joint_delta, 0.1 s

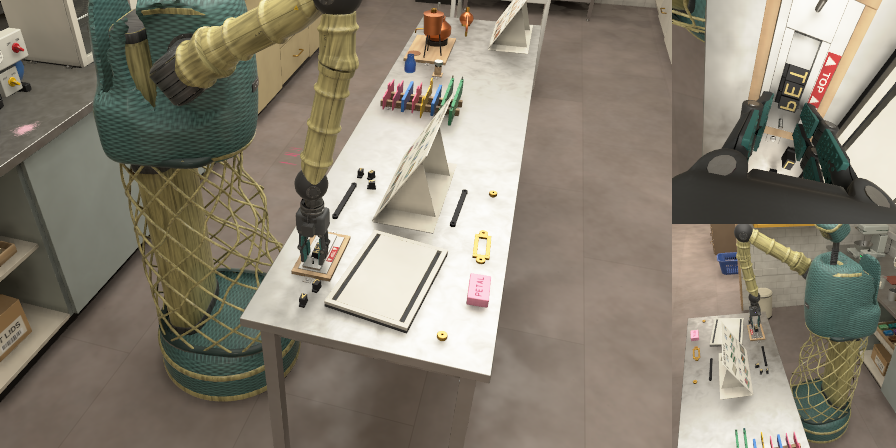R joints 125 10 -16 135 144 -13 115, 443 -368 50, 0 0 -100, 99 -13 0, 38. Torso joints 762. Base. Camera 734 -1677 1149, -14 79 -60, 99 17 -1

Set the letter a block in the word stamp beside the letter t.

R531503488509442517515500 B500500500
